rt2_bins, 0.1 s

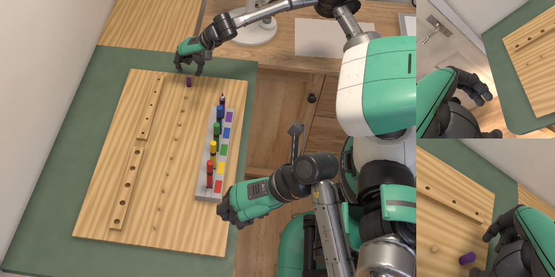R 610 -333 79, 3 0 -100, 98 -17 3, 25, tips 15 19 124, 15 74 125, 6 43 74, -10 40 66, -21 39 59. L 381 248 280, 0 -1 -100, -99 -15 1, 42, tips 15 -18 124, 23 -75 125, 6 -75 125, -10 -40 66, -21 -39 59. Base. Camera 387 698 1121, 9 -59 -80, -99 -15 0

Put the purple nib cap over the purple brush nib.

0 128 128 125 128 128 129 188 128 128 128 128 128 128 128 128 128 128 128 128 128 128 128 128 128 128 128 128 128 144 128 128 128 128 128 128 128 128 128 128 128 128 128 128 128 128 128 128
